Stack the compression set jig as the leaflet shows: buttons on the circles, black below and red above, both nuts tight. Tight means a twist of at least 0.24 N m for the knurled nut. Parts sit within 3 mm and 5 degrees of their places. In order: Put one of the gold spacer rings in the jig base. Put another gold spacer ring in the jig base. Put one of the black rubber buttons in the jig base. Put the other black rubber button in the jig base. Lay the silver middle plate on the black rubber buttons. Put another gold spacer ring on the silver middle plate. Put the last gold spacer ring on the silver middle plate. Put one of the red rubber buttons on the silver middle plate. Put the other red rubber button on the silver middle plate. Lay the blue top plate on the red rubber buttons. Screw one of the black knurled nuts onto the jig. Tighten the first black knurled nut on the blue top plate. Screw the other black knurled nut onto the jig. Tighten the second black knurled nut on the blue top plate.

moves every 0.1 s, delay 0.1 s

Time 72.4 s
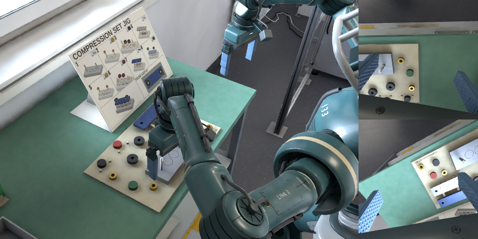C542 R550654485500600500430500429110e618610515 L504672405500600501430500428110e527625334

hold
B500499495
B500495482
B500489465
B499484449
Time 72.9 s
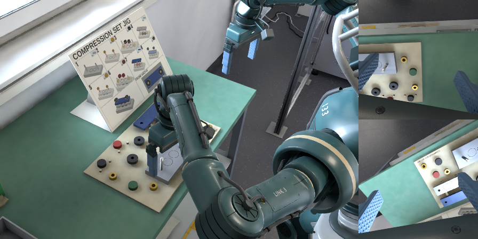C542 R554654490500600500427500432110e624610517 L505672412500600501427500432110e525625340

B499481437
B499480431
B499480432
B499481438
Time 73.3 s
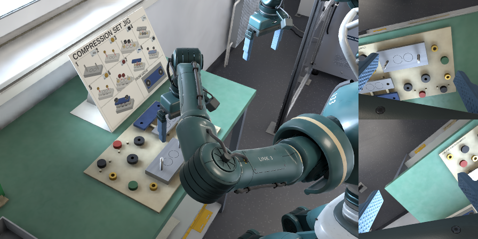C542 R576654508500600500415499447110e650610521 L513672441500600501415500447110e518624366

B499484448
B499489463
B499495481
hold
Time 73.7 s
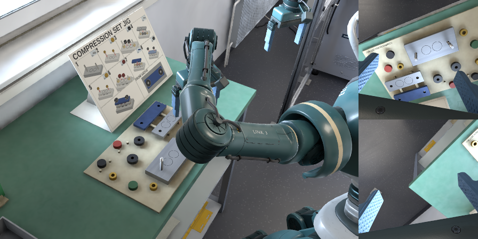C542 R591654517499600500410499457110e666610521 L521672458500600500410500457110e517624382

hold
hold
hold
hold
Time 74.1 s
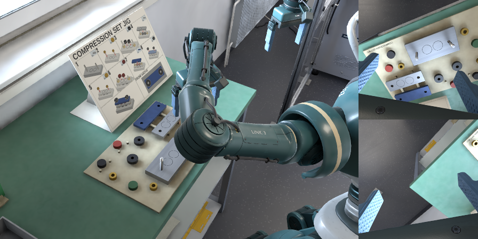C542 R590654516500600500410500457110e665610521 L520672457500600501410500457110e517625382

hold
L497501499500501500500
L494502497500503501500e501501496
L491503495500505501500e502501494
L488504493500507501500e503501492
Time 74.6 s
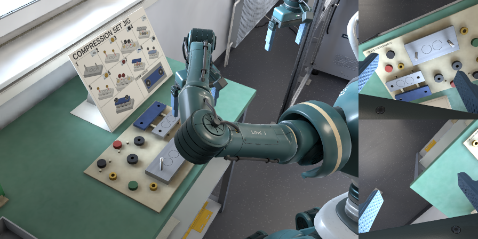C542 R591654516500600500410500457110e665610521 L519672456499600501409500459110e518625381

L484506491500509501500e503503490
L482507489500511501500e504504488
L480509487500512501500e504505487
L479511485500513502500e505506486
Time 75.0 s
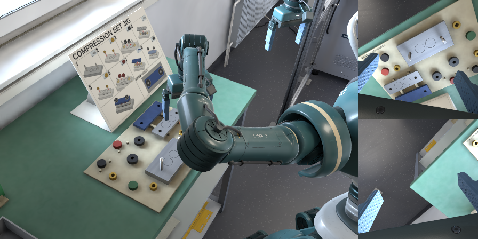C542 R591654516500600500410500457110e665611521 L512675452498600501404499472110e519627376

L479512483500515502500
L479514482499516501500
L479516481499517500500e504510487
L481518481499518500500e503513487
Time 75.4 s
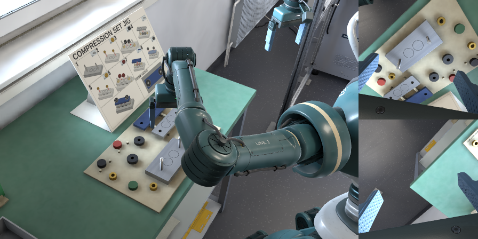C542 R591654516500600500410499457110e665611521 L503681445497600502400497494110e521631370

L483519482499518500500e503514488
L485520483499518500500e502514491
L487521484499517500500e502515491
L490520486499517499500e502512492
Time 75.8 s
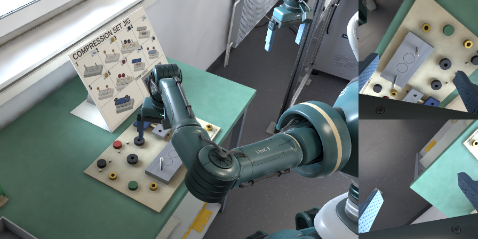C542 R591654516500600500410500457110e665610521 L496689438498600501402497520110e522637365

L492519487499516499500e502512493
L493517489499515499500e501512495
L495515492499513499500e500512496
L496513493499510499500e500507498
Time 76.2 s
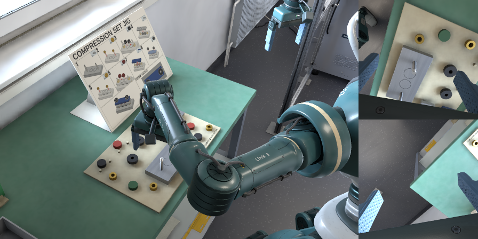C542 R591654516500600500410500457110e665610521 L493696433499600501409499541110e523641363

L497510495500507500500e501504498
L499506497500505500500e501503498
L500502498e500502500
L500501499e500503499
